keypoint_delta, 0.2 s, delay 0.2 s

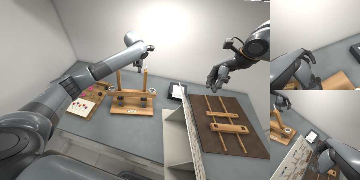R 320 348 318, -21 88 -42, 20 46 87, 25, tips 17 26 124, 25 67 125, 6 67 125, -13 40 67. L 30 465 572, 10 96 -26, -3 -25 -97, 28, tips 17 -13 113, 26 -70 109, 6 -44 75, -13 -40 67. Base. Head 17 49. Camera 684, 0 75 66, 100 0 0

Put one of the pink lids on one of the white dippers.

R500500500502503504500498496t500500500i500499500m500500500r500500499 L388502500508508524504499507t500493495i500505500m500500499r500500500 B500500500
